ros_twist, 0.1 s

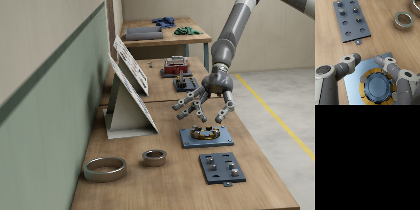R 549 266 102, 13 71 -70, 99 -15 3, 27, tips 0 -26 176, 30 124 158, 0 24 178, -30 121 161. Base. Camera 434 1893 612, 18 -95 -27, -98 -17 -6

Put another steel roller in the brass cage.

twist: {linear: {x: -0.114, y: 0.206, z: 0.003}, angular: {x: -0.13, y: 0.02, z: -0.06}}
gripper: {position: 0.026}
thumb: {thumb_x: 0.000, thumb_y: 0.000, thumb_z: 0.000}
index: {index_x: 0.000, index_y: 0.000, index_z: 0.000}
middle: {middle_x: 0.000, middle_y: 0.000, middle_z: 0.000}
ring: {ring_x: 0.000, ring_y: 0.000, ring_z: 0.000}
cmd_vel: {linear: {x: 0.000, y: 0.000}, angular: {z: 0.00}}
